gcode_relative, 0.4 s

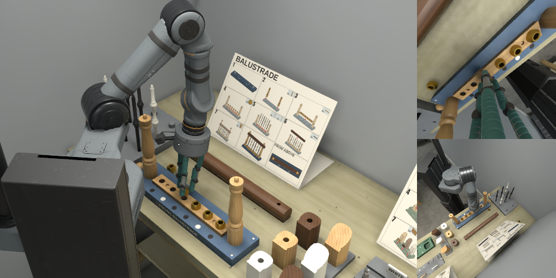R 295 -172 943, -15 14 -98, -65 -76 -1, 28. Base. Camera -885 -385 2083, 78 9 -63, 11 -99 -1

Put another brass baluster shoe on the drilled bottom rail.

G91 G1 X-2.7 Y0.4 Z-7.8 A0.0 B0.0 C0.0 S22.1
